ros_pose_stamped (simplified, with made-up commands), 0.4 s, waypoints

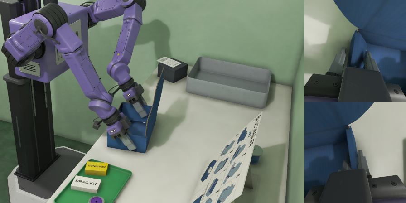R 559 -241 787, 58 13 -80, 22 -98 0, 13. L 513 -26 806, 60 5 -80, 22 -97 10, 45. Base. Camera 1028 -1306 1670, -30 81 -51, 92 39 7
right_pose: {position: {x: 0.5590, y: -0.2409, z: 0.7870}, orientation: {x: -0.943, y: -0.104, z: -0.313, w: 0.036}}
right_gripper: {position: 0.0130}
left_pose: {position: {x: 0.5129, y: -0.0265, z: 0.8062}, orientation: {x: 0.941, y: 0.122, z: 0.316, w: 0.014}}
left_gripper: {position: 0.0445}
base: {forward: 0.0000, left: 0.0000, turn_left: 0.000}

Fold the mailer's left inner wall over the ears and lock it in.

right_pose: {position: {x: 0.5608, y: -0.2397, z: 0.7819}, orientation: {x: -0.939, y: -0.107, z: -0.325, w: 0.039}}
right_gripper: {position: 0.0044}
left_pose: {position: {x: 0.5108, y: -0.0172, z: 0.7904}, orientation: {x: 0.940, y: 0.095, z: 0.321, w: -0.069}}
left_gripper: {position: 0.0443}
base: {forward: -0.0001, left: 0.0000, turn_left: 0.001}
